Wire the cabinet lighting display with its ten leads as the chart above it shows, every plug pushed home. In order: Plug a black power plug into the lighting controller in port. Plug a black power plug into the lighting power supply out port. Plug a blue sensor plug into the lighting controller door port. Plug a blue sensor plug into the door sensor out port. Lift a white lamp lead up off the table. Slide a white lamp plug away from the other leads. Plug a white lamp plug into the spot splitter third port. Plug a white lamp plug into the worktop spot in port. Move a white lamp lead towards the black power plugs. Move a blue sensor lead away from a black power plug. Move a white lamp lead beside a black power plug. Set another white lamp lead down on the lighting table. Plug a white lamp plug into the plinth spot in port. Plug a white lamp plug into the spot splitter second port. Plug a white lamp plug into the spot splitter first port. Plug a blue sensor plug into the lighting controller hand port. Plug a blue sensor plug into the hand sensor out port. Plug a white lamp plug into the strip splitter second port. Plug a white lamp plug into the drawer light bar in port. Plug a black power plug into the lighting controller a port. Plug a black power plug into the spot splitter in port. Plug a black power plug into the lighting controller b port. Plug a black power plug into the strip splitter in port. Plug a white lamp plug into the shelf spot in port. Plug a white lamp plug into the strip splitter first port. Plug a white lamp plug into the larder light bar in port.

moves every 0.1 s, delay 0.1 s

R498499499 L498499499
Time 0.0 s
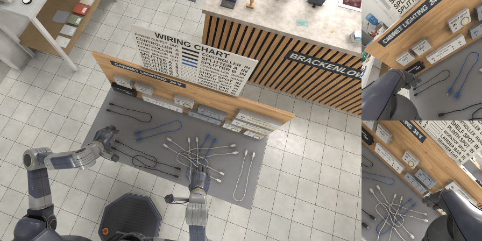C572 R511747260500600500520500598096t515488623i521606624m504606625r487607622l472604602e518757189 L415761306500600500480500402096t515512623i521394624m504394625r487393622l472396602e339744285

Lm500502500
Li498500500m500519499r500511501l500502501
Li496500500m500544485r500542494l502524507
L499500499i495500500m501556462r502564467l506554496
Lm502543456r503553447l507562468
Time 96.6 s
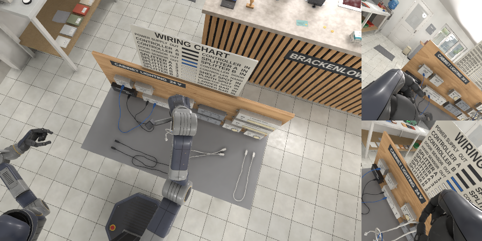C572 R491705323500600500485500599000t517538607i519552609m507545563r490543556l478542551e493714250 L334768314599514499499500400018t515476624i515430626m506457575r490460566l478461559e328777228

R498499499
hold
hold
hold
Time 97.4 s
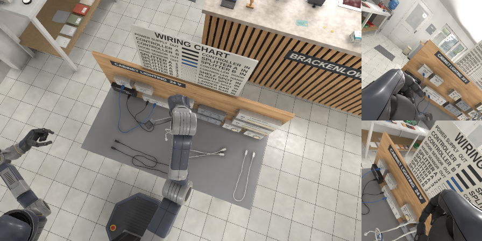C572 R490705323501600500485500599000t517538607i519552609m507545563r490543556l478542551e493714250 L338769315599515500500500400020t514478624i515429626m506457575r490460566l478461559e332779227

L546510510500498504500
L549511510500498505500
L549511510500498505500
L549511510500498505500
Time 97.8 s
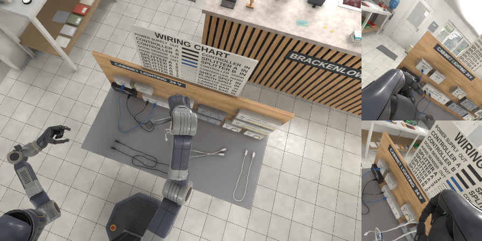C572 R491705323500600500485500599000t517538607i519552609m507545563r490543556l478542551e493714250 L358774320598522502502500400025t514481625i515425626m506456575r490460566l478461559e343783225

L549512510500497505500
L550512509500497505500
L550511507500498505500
L550511505500498505500
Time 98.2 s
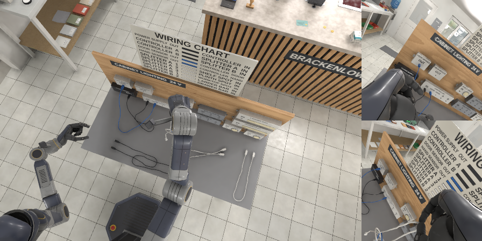C572 R491705323500600500485500599000t517538607i519552609m507545563r490543556l478542551e493714250 L380780325595529505506500400025t514481625i515425626m506456575r490460566l478461559e351785222

L550512503500497505500
L550513501500497504500
L550513498500498504500
L550514495500498505500
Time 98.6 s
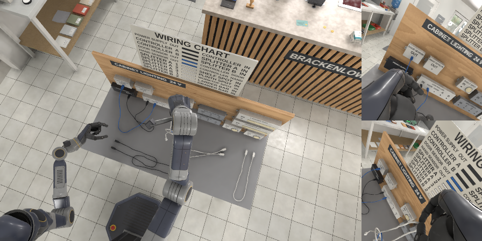C572 R491705323500600500485500599000t517538607i519552609m507545563r490543556l478542551e493714250 L402786327593536508509500400025t514481625i515425626m506456575r490460566l478461559e357786220

L549514493500497505500
L549513491499497505500
L549514489499497505500
L548515489499498505500e491499511
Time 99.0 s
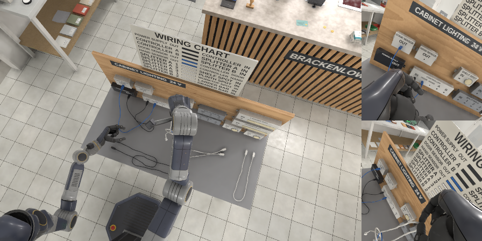C572 R491705323500600500485500599000t517538607i519552609m507545563r490543556l478542551e493714250 L424792324590543511512500401025t514481625i515425626m506456575r490460566l478461559e358786218

L548516489499498505500e489499520
L547516491500497505500
L547517493500498504500
L544518497499498504500
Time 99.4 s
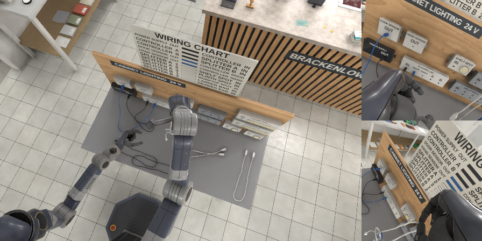C572 R491705323500600500485500599000t517538607i519552609m507545563r490543556l478542551e493714250 L445800320586550513515500401025t514481625i515425626m506456575r490460566l478461559e356785229

L540519500499498503500
L531516502500498501500
L521512503
L510507502
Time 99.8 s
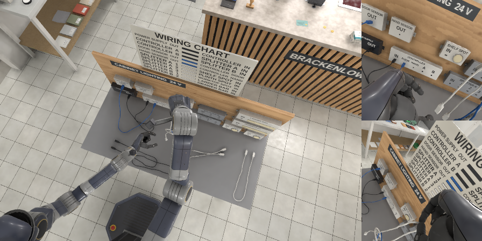C572 R491705323500600500485500599000t517538607i519552609m507545563r490543556l478542551e493714250 L462808320584553514517500401025t514481625i515425626m506456575r490460566l478461559e362783239

hold
hold
hold
hold
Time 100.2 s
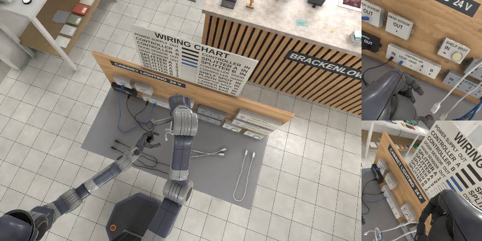C572 R491705323500600500485500599000t517538607i519552609m507545563r490543556l478542551e493714250 L463809321584553515517500401025t514481625i515425626m506456575r490460566l478461559e363783239

hold
hold
L498500499
hold
hold
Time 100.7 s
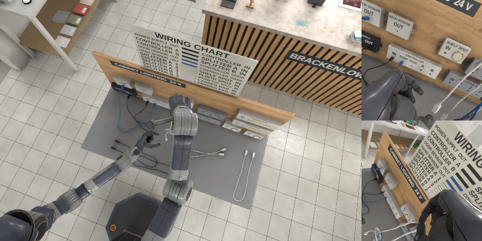C572 R491705323500600500485500599000t517538607i519552609m507545563r490543556l478542551e493714250 L463809321584553515517500402025t514481625i515425626m506456575r490460566l478461559e362783239

hold
L508504501t500495499i500504499
L517508502t501489498i501509498m500500498r500500498l501500499
L520509502t500495499i500503499m500500499r500500499l501500500
L518509502t501492498i501507499m500500498r500500498l501500499
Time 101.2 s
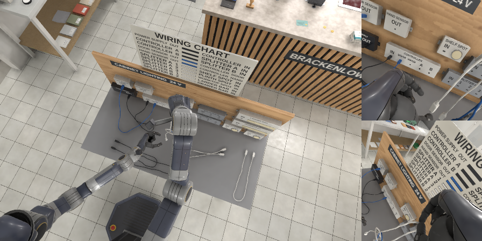C572 R491705323500600500485500599000t517538607i519552609m507545563r490543556l478542551e493714250 L468812322584553515517500401016t515475624i516430624m506457574r490460566l479461559e367782243

L515507502t500504501i499498501m500500501r500500501l500500501
L510505501
L504502499i499497501
L500500499
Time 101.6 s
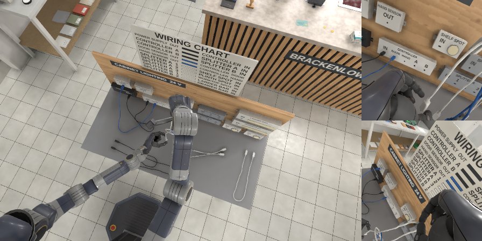C572 R491705323500600500485500599000t517538607i519552609m507545563r490543556l478542551e493714250 L474815323584553515517500401018t515476624i515429625m506457574r490460566l479461560e371781245

hold
Lt500495500i500504500
Lt500494500i500505500
Lt500494500i500505500
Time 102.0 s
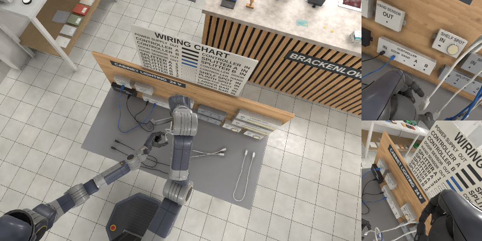C572 R491705323500600500485500599000t517538607i519552609m507545563r490543556l478542551e493714250 L474815323584553515517500402015t515474625i515431625m506457574r490460566l479461560e371781245

Lt500495500i500505500
Lt500496500i500505500
Lt500496500i500505500
Lt500495500i501506500
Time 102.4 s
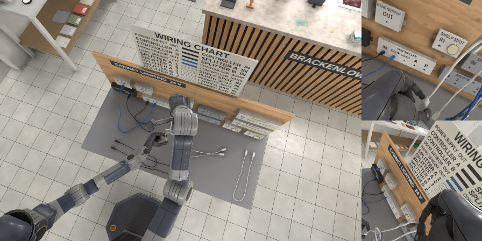C572 R491705323500600500485500599000t517538607i519552609m507545563r490543556l478542551e493714250 L474815323584553515517500402007t515468625i515437626m506457574r490460566l479461560e371781245

Lt500495500i501506500
Lt500495500i501506500
Lt500499499i500502499
Lt501492497i501509497m500500499r500500499l500500499
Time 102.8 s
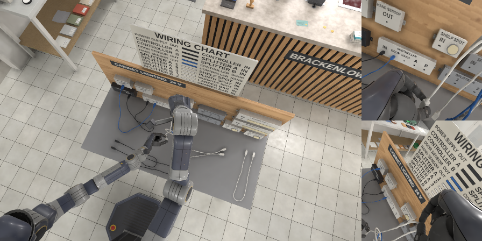C572 R491705323500600500485500599000t517538607i519552609m507545563r490543556l478542551e493714250 L474815323584553515517500402002t515465625i516441626m506457574r490460566l479461560e371781245

Lt501485494i502515494m500500497r500500497l501500497
Lt502480492i503519492
Lt502481493m500500497r500500497
Lm500500497r500500497l501500498
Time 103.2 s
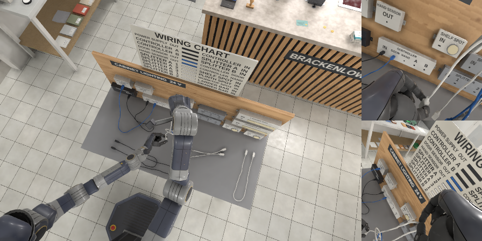C572 R491705323500600500485500599000t517538607i519552609m507545563r490543556l478542551e493714250 L474815323584553515517500402000t515463624i516442625m506456571r490460563l479461557e371781245

Lm500500497l501500498
Lm500500497r500500497l500500498
Lm500500497r500500497l500500498
hold
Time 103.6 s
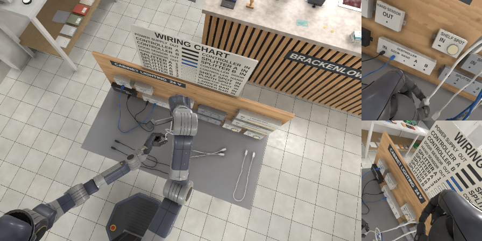C572 R491705323500600500485500599000t517538607i519552609m507545563r490543556l478542551e493714250 L474815323584553515517500402000t515464624i516442625m506456568r490460560l479461554e371781245

Lt503482493m500500497r500499497l500499498
hold
L497505498500499502500m500500497l500499498e499498504
L494513497499499503500
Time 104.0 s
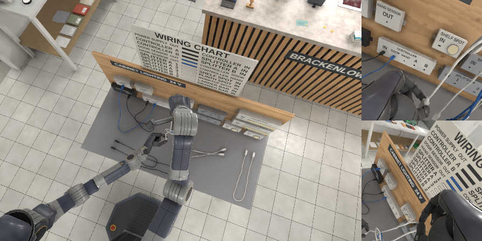C572 R491705323500600500485500599000t517538607i519552609m507545563r490543556l478542551e493714250 L474816322583554515518500402000t515463624i516442625m507456565r490459558l479460552e371780246

L490519498499499504500m500499498r500499499l500499499
L488523498499498506500
L487523498499498506500
L484523498499497506500r499499499
